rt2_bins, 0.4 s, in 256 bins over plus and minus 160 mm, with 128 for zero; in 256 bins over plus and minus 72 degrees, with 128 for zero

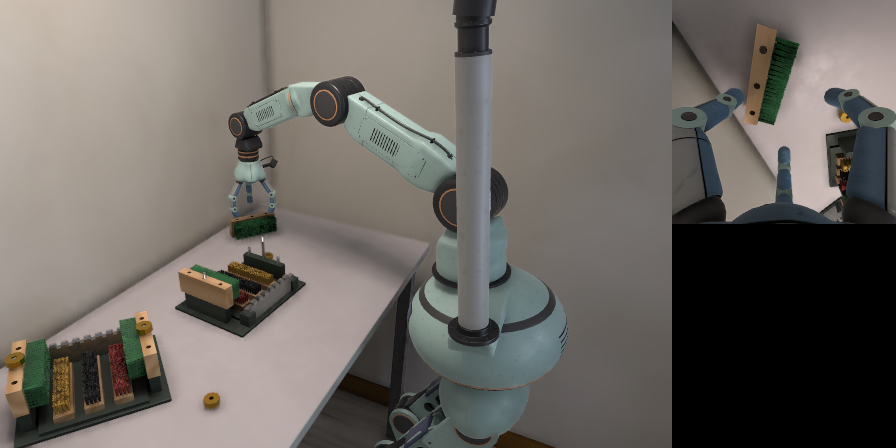R 632 -152 107, -1 -1 -100, -67 74 0, 100, tips 0 -58 147, 51 29 147, -50 29 147. Base. Camera -184 966 714, 39 -81 -44, -90 -44 2

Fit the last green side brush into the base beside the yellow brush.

0 133 114 115 128 128 148 76 128 128 128 128 128 128 128 128 128 128 128 128
